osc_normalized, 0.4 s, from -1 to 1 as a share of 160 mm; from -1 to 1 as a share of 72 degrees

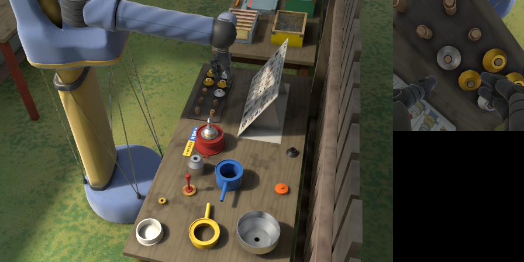R 619 144 81, 0 -1 -100, -57 82 0, 81, tips 0 -53 176, 15 51 178, -15 51 178. Base. Camera 698 -1681 1507, -9 70 -71, 100 9 -4

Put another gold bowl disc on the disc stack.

[-0.010, 0.178, -0.105, -0.003, 0.001, -0.010, -0.07, 0.000, 0.000, 0.000, 0.000, 0.000, 0.000, 0.000, 0.000, 0.000, 0.000, 0.000, 0.000]
